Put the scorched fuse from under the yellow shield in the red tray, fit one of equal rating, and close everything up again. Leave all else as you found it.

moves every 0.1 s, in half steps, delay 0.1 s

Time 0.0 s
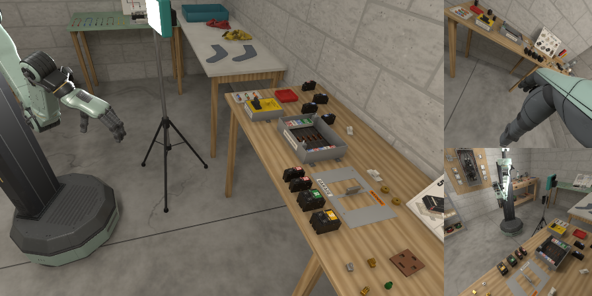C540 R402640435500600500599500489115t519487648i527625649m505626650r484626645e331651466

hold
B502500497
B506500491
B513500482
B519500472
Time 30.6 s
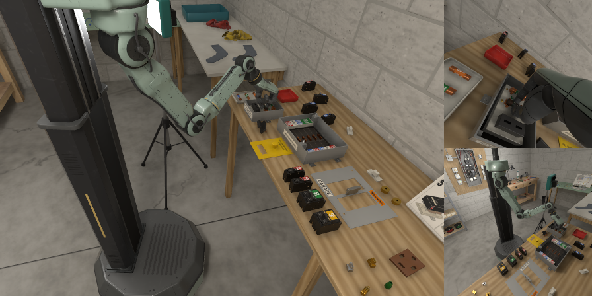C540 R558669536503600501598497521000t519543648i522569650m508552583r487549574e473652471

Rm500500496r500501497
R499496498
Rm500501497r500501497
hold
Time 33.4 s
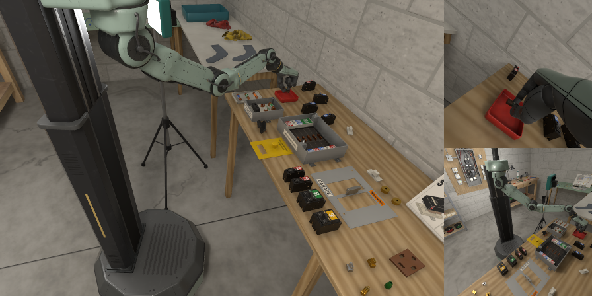C540 R591668578518598507591480537001t520541649i522568650m508554576r487551567e496620496

R497530495
R499524498
R498516499
R500506500
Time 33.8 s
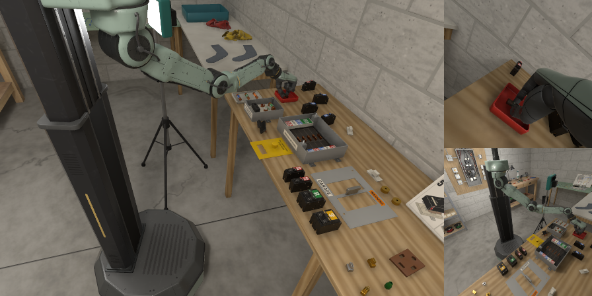C540 R591674577518598507591480537001t520541649i522568650m508554576r487551567e495622495

hold
hold
Rt501511497i501489497
R500498500t500502500i500498500
Rt500499500i501500500
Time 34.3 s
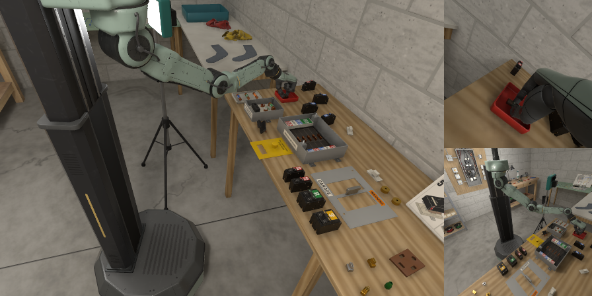C540 R591675577518598507591480537001t520541649i521569651m508554576r487551567e495622496

Ri500500499
Rt500499499i500500499
Ri500501500
Rt501496500i500504500
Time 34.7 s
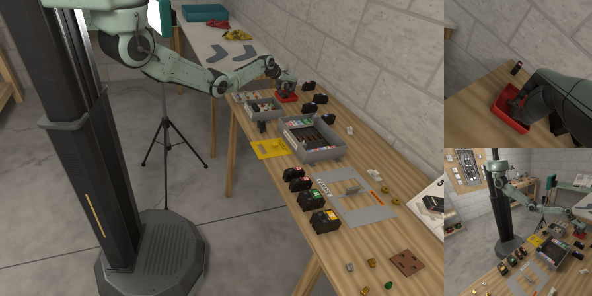C540 R591675577518598507591480537004t520539649i522570650m508554576r487551567e495622496

R500496500t500495500i499507499m500501504r500498505
R498478499t500497500i499505499m500498508r500497507
R494460498t499500500i499503500m500496507r500497508
R474452497499502502500m500499507r500499507
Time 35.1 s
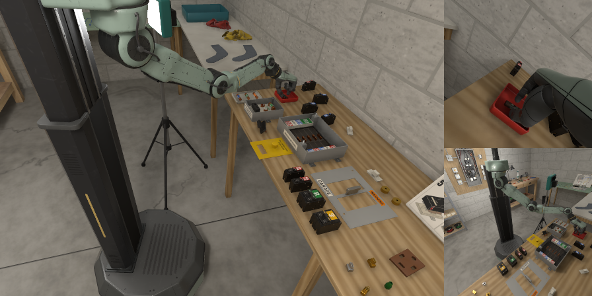C540 R591673577518598507591480537011t520535649i521576650m508554580r487549572e495622495

R447456496498506506500
R422474495497508510500i500499500m500502504
R410490496495510511500m500500503r500500501
R404498495495510511500r500500501
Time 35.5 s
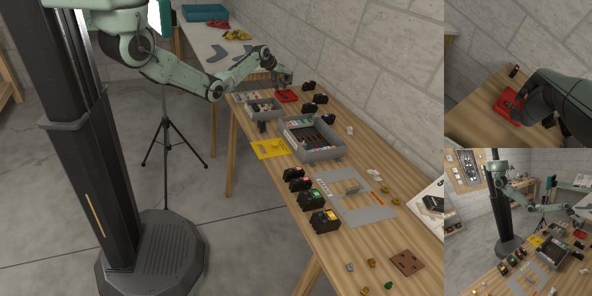C540 R580664576515599506593484533010t519536649i521577650m508553587r487548579e489628495

R402498494495512511500
R403500492494512513500m499500501
R405498493494510513500
R408500496497510512500
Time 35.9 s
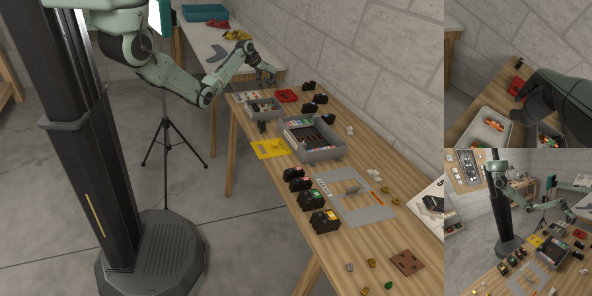C540 R559663575508600503596492526009t519536649i521576650m508552589r487548579e479635494

R416502496497510510500
R441508496496506507500
R466514497496504505500
R486512498
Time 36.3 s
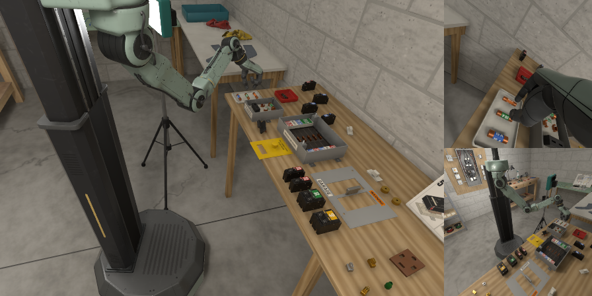C540 R542664574502600501598498520009t519536649i521576650m507552589r487548579e472639494

R496506499
R500502500499500502500
hold
hold
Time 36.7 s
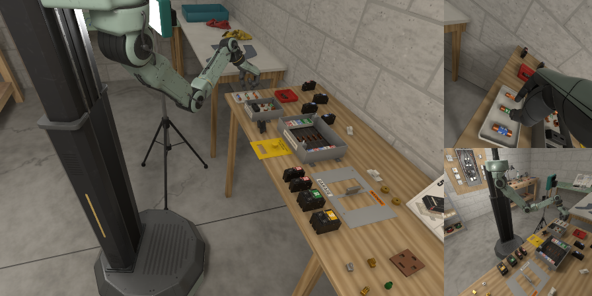C540 R540665574500600500598500519009t519536649i521576650m507552589r487548579e471640494

R499518498500498500500
R497536497500496500500
R497542497
R499536498500498500500
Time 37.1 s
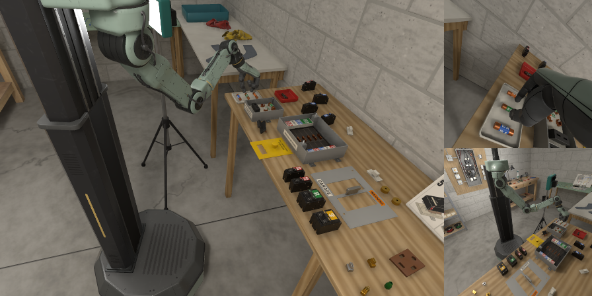C540 R539669573500600500598500520009t519536649i521576650m507552589r487548579e470641493

R499528498
R501522498
R500512500
hold
